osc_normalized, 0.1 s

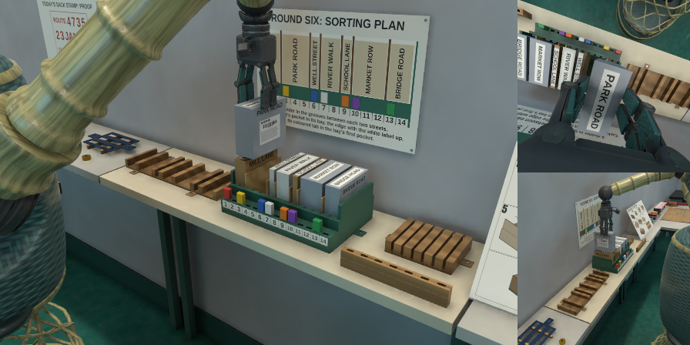R 668 -66 280, -1 1 -100, -30 96 1, 57. Base. Camera 46 -1018 585, 50 77 -40, 83 -56 -3

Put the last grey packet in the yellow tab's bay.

[0.021, -0.057, -0.024, 0.000, 0.000, 0.000, 0.03, 0.000, 0.000, 0.000]
